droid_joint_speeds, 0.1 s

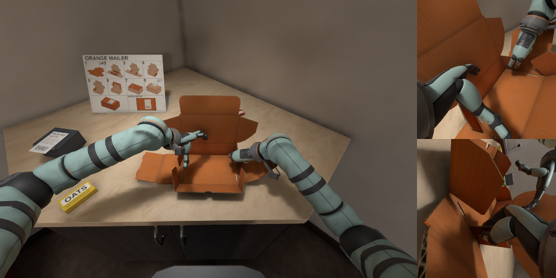R joints 30 30 -23 103 77 -79 -35, 504 -112 32, 47 0 -88, 6 100 4, 0, tips 10 33 103, 17 42 105, 3 44 104. L joints 54 45 -49 109 74 -69 64, 478 40 104, -9 -31 -95, -88 47 -8, 81, tips 13 31 89, 18 -110 89, 4 -110 91. Torso joints 318. Base. Head 0 41. Camera 106 1 542, 72 0 -70, 0 -100 0

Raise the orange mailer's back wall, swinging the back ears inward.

[0.00, 0.00, 0.00, 0.00, 0.00, 0.00, 0.00, 1.00, 0.000, 0.000, 0.000, 0.000, 0.000, 0.000, 0.000, 0.000, 0.000, -0.24, 0.09, 0.15, 0.23, -0.27, -0.05, 0.79, 0.00, 0.000, 0.000, 0.000, 0.000, 0.000, 0.000, 0.000, 0.000, 0.000, 0.000, 0.000, 0.000, 0.00, 0.00, 0.00]
